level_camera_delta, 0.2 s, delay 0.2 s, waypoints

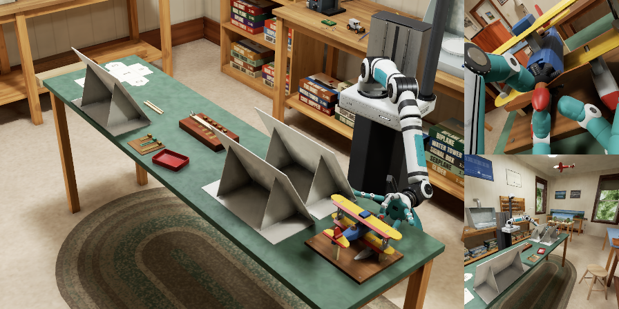R 499 1313 1699, -72 -6 -69, -5 100 -3, 31, tips 0 -24 132, 111 -36 131, 14 19 132, -13 18 132, -110 -36 132. Base. Camera 1395, 0 53 85, 100 0 0

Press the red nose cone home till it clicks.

R529500523500500500501t500499499i503499497m500500500r499501500l498500497 B500499500
